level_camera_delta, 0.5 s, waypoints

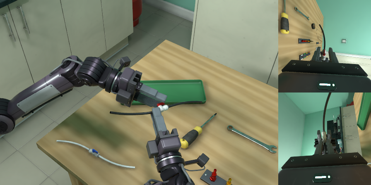R 34 649 569, -22 -24 95, -13 97 21, 13. L 47 642 609, 91 23 -35, 17 -97 -18, 28. Camera 885, -1 71 71, 100 2 0

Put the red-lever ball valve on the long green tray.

R500500500500500500487 L508503489501505496500
